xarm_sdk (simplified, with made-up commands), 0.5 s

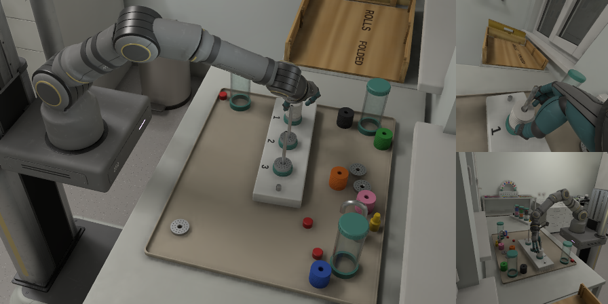R 552 223 96, -27 26 -93, 70 71 0, 47, tips 13 10 105, 21 69 105, 5 69 105. Base. Camera 687 -839 969, -20 68 -70, 96 28 0
arm.set_servo_cartesian([552.0, 222.9, 95.6, 179.9, -22.0, 135.3])
arm.set_gripper_position(493)
arm.move_thumb(13.0, 9.7, 104.5)
arm.move_index(20.6, 68.8, 105.5)
arm.move_middle(5.1, 69.1, 105.5)
base.move(0.0, 0.0, 0.0)

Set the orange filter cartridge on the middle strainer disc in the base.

arm.set_servo_cartesian([615.0, 160.2, 155.6, 180.0, -22.1, 134.6])
arm.set_gripper_position(502)
arm.move_thumb(13.2, 9.0, 104.5)
arm.move_index(20.5, 69.0, 105.5)
arm.move_middle(5.1, 69.3, 105.5)
